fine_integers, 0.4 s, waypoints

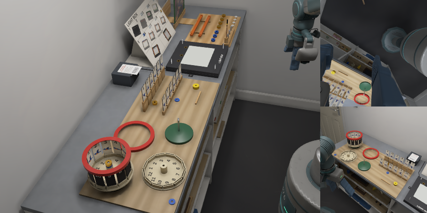R 78 -429 331, 0 0 -100, 0 100 0, 90. Base. Camera 521 760 1175, 7 -75 -65, -100 -3 -7
7781,-42854,33148,3,-31408,10,8999,0,0,0

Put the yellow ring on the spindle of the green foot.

7762,-43072,33064,9,-31405,-13,9000,1732,-6433,24
